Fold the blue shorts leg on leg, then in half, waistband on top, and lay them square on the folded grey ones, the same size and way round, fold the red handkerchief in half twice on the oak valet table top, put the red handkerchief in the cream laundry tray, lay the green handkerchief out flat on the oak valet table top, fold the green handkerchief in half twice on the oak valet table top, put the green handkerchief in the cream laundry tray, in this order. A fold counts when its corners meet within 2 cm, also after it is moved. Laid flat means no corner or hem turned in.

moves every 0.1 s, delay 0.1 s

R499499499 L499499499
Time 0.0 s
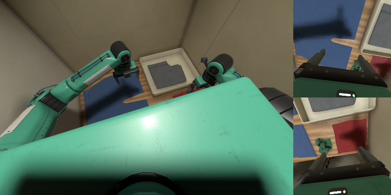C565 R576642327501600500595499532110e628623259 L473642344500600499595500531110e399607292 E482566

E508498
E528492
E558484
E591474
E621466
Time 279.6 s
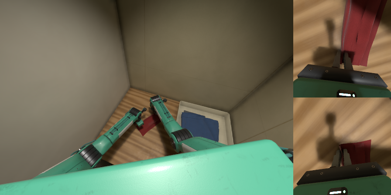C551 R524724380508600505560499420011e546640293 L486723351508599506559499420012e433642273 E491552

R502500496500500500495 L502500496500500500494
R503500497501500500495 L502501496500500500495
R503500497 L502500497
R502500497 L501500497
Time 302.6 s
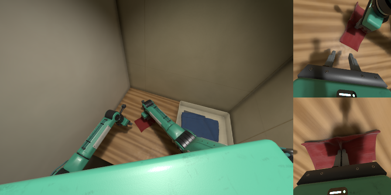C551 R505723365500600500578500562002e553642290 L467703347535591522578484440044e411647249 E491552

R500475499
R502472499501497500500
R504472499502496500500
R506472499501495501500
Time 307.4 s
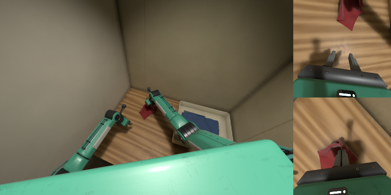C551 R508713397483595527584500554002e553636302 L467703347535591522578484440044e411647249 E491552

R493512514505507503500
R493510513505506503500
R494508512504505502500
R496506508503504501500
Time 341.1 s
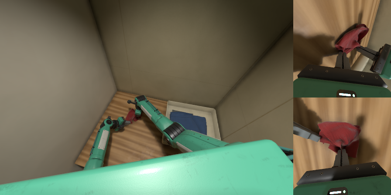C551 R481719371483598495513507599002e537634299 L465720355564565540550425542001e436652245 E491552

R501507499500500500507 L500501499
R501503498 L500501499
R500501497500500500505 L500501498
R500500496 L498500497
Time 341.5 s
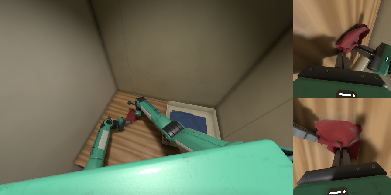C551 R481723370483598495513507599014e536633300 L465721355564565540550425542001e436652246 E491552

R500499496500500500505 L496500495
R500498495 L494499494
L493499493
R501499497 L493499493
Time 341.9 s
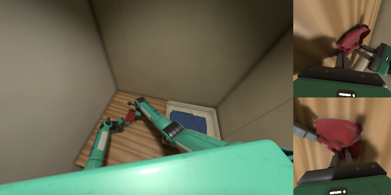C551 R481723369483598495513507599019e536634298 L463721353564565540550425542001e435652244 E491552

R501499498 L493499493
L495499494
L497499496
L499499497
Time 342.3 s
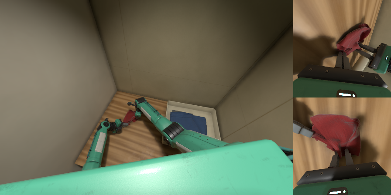C551 R481723369484599495513507599019e537634298 L460721351564565540550425542001e434652242 E491552

hold
hold
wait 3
R500499498 L500499500
hold
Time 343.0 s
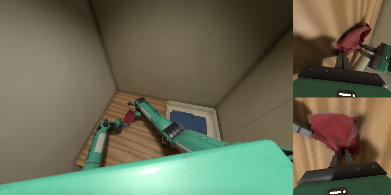C551 R481723369484598495513507599019e536634298 L459721351564565540550425542001e434652241 E491552

hold
hold
R500499498497500501500
R500500497495500501500
R500499498496500501500 L499499498
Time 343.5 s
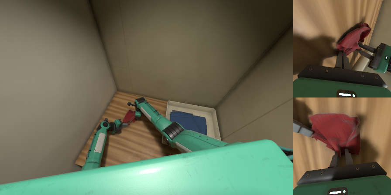C551 R481723368483598493513509599019e536634299 L459721351564565540550425542001e434652242 E491552

R501499499 L497499497
L496499495
L496499494
L495499494
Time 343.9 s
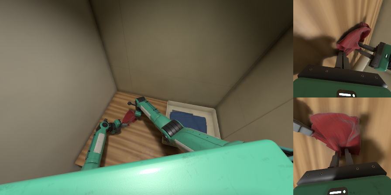C551 R481723368482598490513513598019e535632301 L458721350564565540550425542001e433653240 E491552

L495499495
L495499495
L496499496
hold
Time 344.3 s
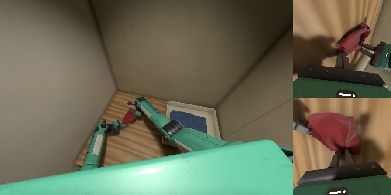C551 R481723368482598490513513598019e535632301 L456721348564565540550425542001e432653239 E491552

hold
hold
hold
hold
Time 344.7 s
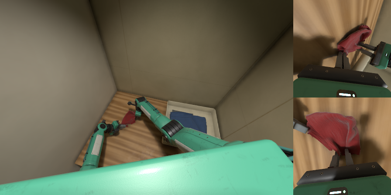C551 R481723368482598490513513598019e535632301 L455721348564565540550425542001e432653239 E491552

R501499500498500500494
R501499501496500500491
R501498502495500500500
R501498502495500500495
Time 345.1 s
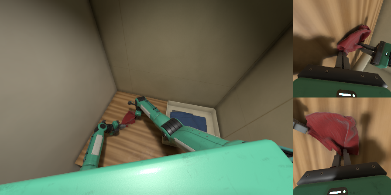C551 R481723369482597486513516598010e533628305 L455721348564565540550425542001e432653239 E491552

R501498501497500501495
R501497501
hold
R502497500
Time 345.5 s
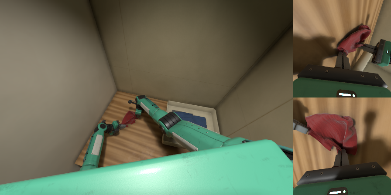C551 R481723370482597482512520597002e531625308 L456721347564565540550425542001e432653238 E491552

hold
hold
hold
R501495499501500499500
R501491499503500499500
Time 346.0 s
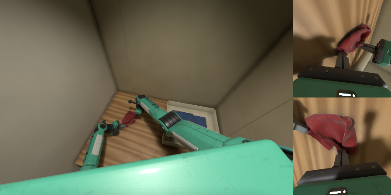C551 R481723370482597483512520597002e531625308 L456721347564565540550425542001e432653238 E491552

R501488498505500500500
R502487497505500500500
R501485498505500499500
R501484498505500499500
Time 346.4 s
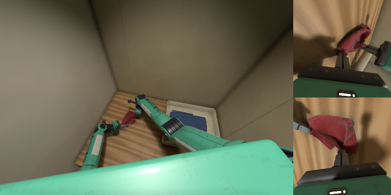C551 R481718370483598489513514598002e536633301 L455721348564565540550425542001e432653239 E491552

R500486498505500500500
R502488499504500500500
R502490499504500500500
R501492498
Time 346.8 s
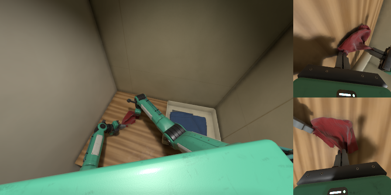C551 R482713370483599496513507599002e540637296 L456721348564565540550425542001e432653239 E491552

R500496498501500500500
hold
hold
hold
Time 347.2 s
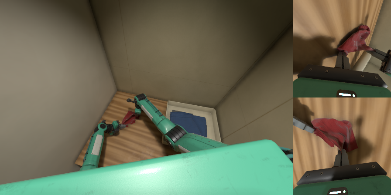C551 R482711370484599497513505599002e540637295 L456721348564565540550425542001e432653239 E491552

R501498499501500500500 L501498498501502504500
R502497499502499500500 L502497498503504507500
R503496498502498500500 L502495498504507510500
R504496498502498500500 L503494498505508513500
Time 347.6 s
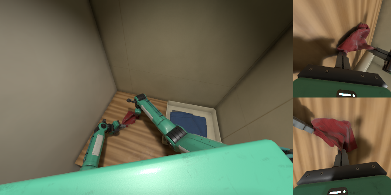C551 R482711370484599499512503599002e541638294 L456720347560570539559428537001e431653237 E491552

R505495498503498499500 L503493498505509514500
R505494498503498499500 L503492497506509515500
R505492497503498500500 L502491497506509515500
R506491496503498500500 L503490497506509515500
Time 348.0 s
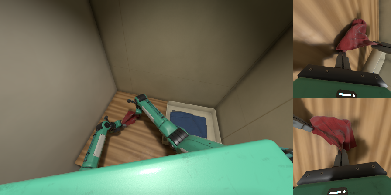C551 R484708369485599502509499600002e544640292 L457717346549578538577440523001e429653235 E491552

R506491496503497500500 L504488498505510515500
R507490496503497500500 L504488498505510515500
R508490496503498500500 L503488498506509515500
R508490496503498500500 L503487498506509515500
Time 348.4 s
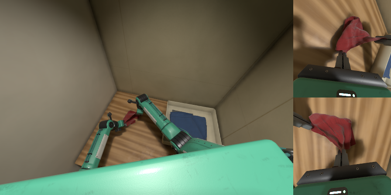C551 R486705368485599506505495600002e547642290 L458713346539584538589455509001e428653234 E491552

R507488496503497500500 L504486497506509515500
R508487495502497500500 L504485497505509515500
R509487494502498500500 L504484497505509515500
R509487494503498500500 L504483498506509515500
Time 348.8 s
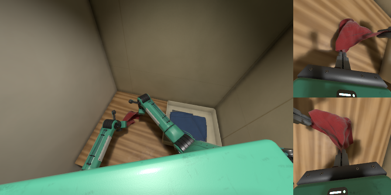C551 R490700366484598509502491600002e552645286 L459707345523588541597478492001e426653232 E491552

R509487494503498500500 L504483498506510516500
R509486493503498500500 L504483498506510515500
R510485494503498500500 L504482498506509515500
R510485494503497499500 L505481498506509515500
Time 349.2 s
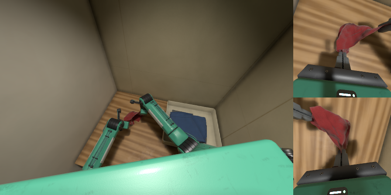C551 R493695364484598513499487599002e556646283 L461701345511588546598498479001e424653232 E491552

R510485493503497500500 L505481498505509515500
R510485493503498500500 L505481498505509515500
R511485493502498500500 L505480497506509515500
R510484492502498500500 L505479497506510515500
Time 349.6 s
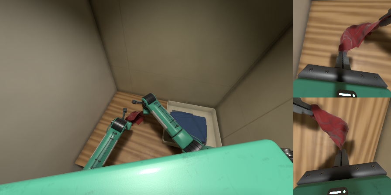C551 R497689362484597516496483598002e561647281 L463693344499585552592522467001e423652232 E491552

R511484492504497500500 L505479497504511514500
R511483492505496499500 L507479496502512513500
R511482491505496499500 L507479494499514510500
R512481490506496500500 L507478492497515508500
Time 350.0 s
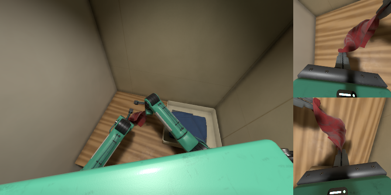C551 R502682359484596521491477597002e567648278 L465684343491582557579541454001e420652234 E491552

R512479488507495500500 L507477490496516508500
R513477486507495500500e518502488 L508475489495516508500
R514476485507495499500e518501488 L507474488495516508500
R514476484507495499500 L508473487496516508500
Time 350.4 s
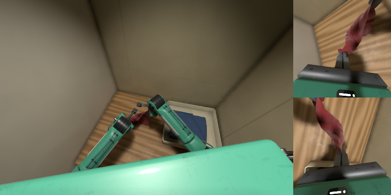C551 R508672353482594530483467593002e577649272 L468673338495585553559546433001e413649240 E491552

R515474483507495500500 L507472486496516508500
R515474482506495500500 L507472485495516507500
R513477484505496500500 L506474486496514506500
R511480486505496499500 L505478488497512506500
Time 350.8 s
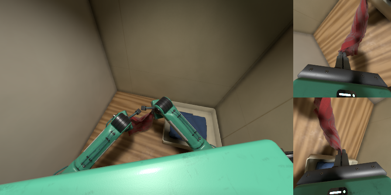C551 R514661347480590538477458588002e586648268 L471662333498587549537546419001e409647246 E491552

R509484489504497499500 L504483491497509505500
R507488492503498500500 L503487493498507503500
R504493495 L502493496
L500497498500501501500
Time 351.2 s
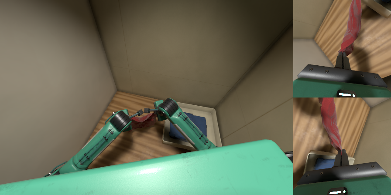C551 R517656344479589541474454585002e591648266 L472657330498588547526546415001e408646250 E491552

hold
L500499500500500500500
hold
hold
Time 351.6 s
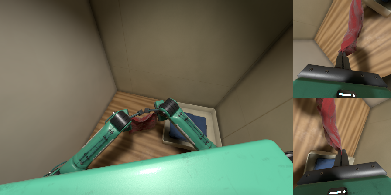C551 R517656344479589541474455585002e591648266 L472657330498588547526545415001e408646251 E491552

R499500499
hold
hold
hold
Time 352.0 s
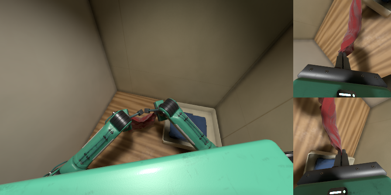C551 R516656344479589541474455585002e590648266 L472657330498588547526545415001e408646251 E491552

hold
R500499499
hold
hold
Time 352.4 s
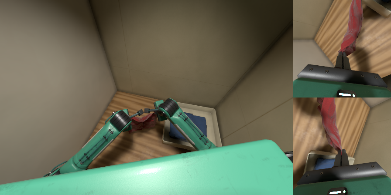C551 R516656344479589541474455585002e590648266 L472657330498588547526545415001e408646251 E491552

hold
hold
hold
hold
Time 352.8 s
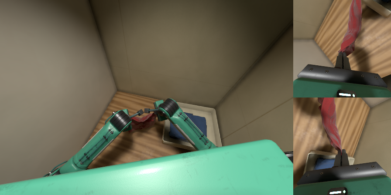C551 R516656344479589541474455585002e590648266 L472657330498588547526545415001e408646251 E491552

hold
hold
hold
hold
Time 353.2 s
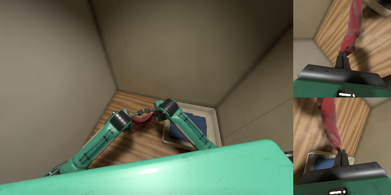C551 R516656344479589541474455585002e590648266 L472657330498588547526545415001e408646251 E491552

hold
hold
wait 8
R501499499 L499499498
R503499500 L497499498
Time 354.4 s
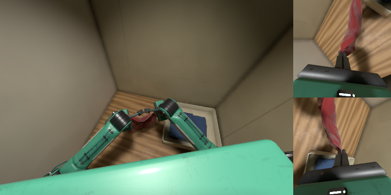C551 R516656344479589541474455585002e590648266 L472657330498588547526545415001e408646251 E491552

R504499500 L495499498
R504499500 L495500497
R504499501 L496500497
R505499501 L496499497
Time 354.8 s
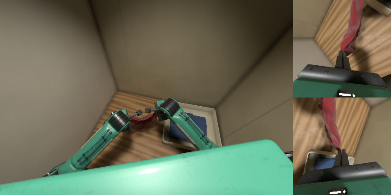C551 R518656344479589541474455585002e592647266 L471657330498588547526546415001e407646250 E491552

R505499501 L495499498
R505499500e500500498 L495500498
R504499500 L495500497
R504499500 L495499497
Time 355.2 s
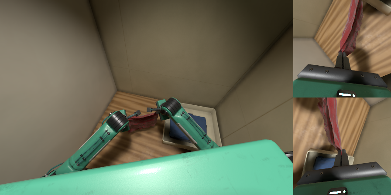C551 R520656345479589541474455585002e593647265 L469657329498588547526545415001e405645248 E491552

R505499500 L495499497
R505499501 L496499498
L497499498
R501499500
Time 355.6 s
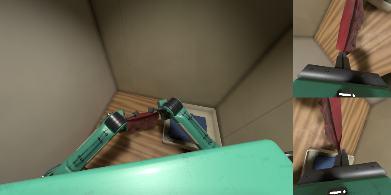C551 R522656346479589541474455585002e594647265 L467657329498588547526545415001e403645247 E491552

L500499499
hold
R500499498
hold
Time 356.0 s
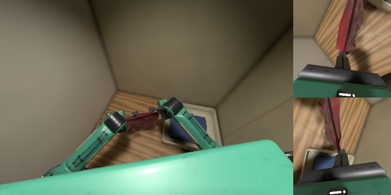C551 R522656346479589541474455585002e594647265 L467657329498588547526545415001e404645247 E491552

hold
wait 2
R499500499 L501499500
R498500499 L502499500
R498500499 L502499500
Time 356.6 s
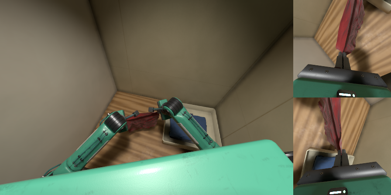C551 R521657345479589541474455585002e594647265 L467657329498588547526546415001e404645248 E491552

R498499499
L501499499
R499499498
hold
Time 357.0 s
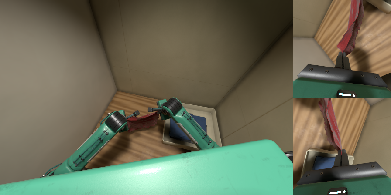C551 R521657345479589541474455585002e593647265 L468656329498588547526545415001e404645248 E491552

hold
hold
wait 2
L499500499
hold
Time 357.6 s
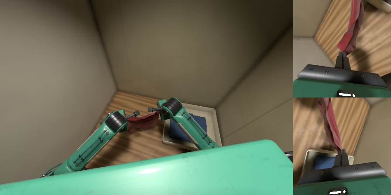C551 R521657345479589541474455585002e593647265 L468656329498588547526545415001e404645248 E491552

hold
hold
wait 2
R501500493 L501500493499501499500
R502502487499500500500 L503501486
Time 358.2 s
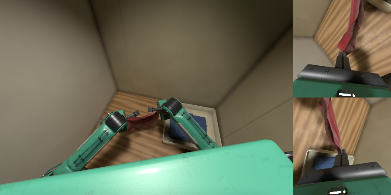C551 R521657345479589541474455585002e593647265 L468657329498588547526545415001e404645248 E491552

R503506482498500500500 L503506481499500500500
R502511482498500499500 L503512482498500500500
R500518491498500499500 L500518491497500499500
R497524503497500499500 L497523503497500499500
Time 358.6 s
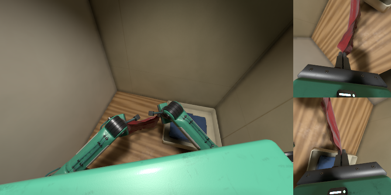C551 R522660339480590539474457586002e596647260 L469660323499590544526543413001e403646243 E491552

R496525512497500499500 L495525511497500499500
R494522515498500499500 L495523515498500499500
R494519516498500500500 L495519517499500499500
R494516518e488502511 L495516518499500499500
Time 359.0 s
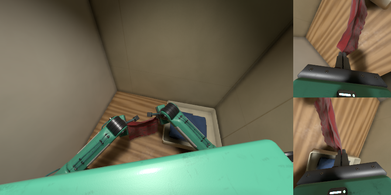C551 R520670343481591536473460588002e594647262 L467669326500591541526539412001e403645243 E491552

R495515520499500500500e487501513 L494515519
R494515520499500499500 L494515521499500500500
R494516521499500499500 L494516521498500500500
R494517520498500499500 L494517520
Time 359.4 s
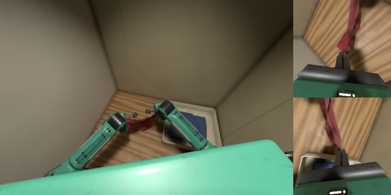C551 R517678353482592533473463589002e588648269 L465678336501592539527537411001e403645248 E491552

R494516519 L494517519499500499500
R494516518499500500500 L494517518499500499500
R495517518499500500500 L494517518498500499500
R494517519499500500500 L494517519
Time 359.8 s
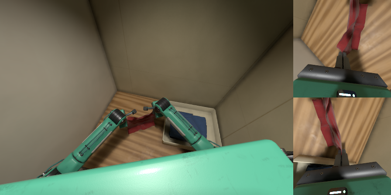C551 R515684360482593531473465590002e584647273 L462684343502593537527535410001e404644251 E491552

R494517519498500499500 L495517519499500500500
R495517519 L494517519499500500500
R495517519 L494517519
R494517519499500500500 L494518518499500499500
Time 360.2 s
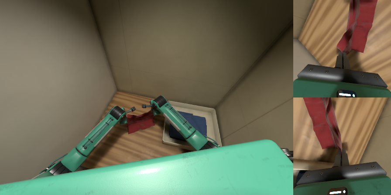C551 R512693369483594529473467590002e578646281 L459693353502594534527533409001e407643257 E491552

R494517519 L495517518
R494517519 L495518518499500500500
R495517518500500500500 L495517519499500500500
R495517518499500499500 L495518518
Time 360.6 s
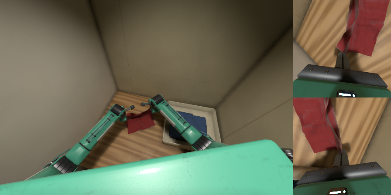C551 R510701378483595528472469591002e572644288 L457701361503594533527531409001e410642263 E491552

R494517519 L494518518499500500500
R495517519 L494518518
R495517518500500500500 L494517519
R495517519 L494517519499500500500
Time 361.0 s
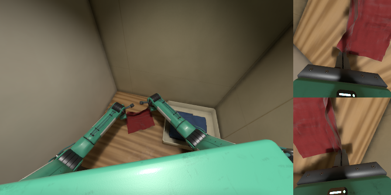C551 R507708385484595526472470591002e567641293 L455708368503595532527530409001e413641268 E491552

R494516520500500500500 L495516519
R495517520 L494517518
R496515517 L494515516
R497512514 L495512514
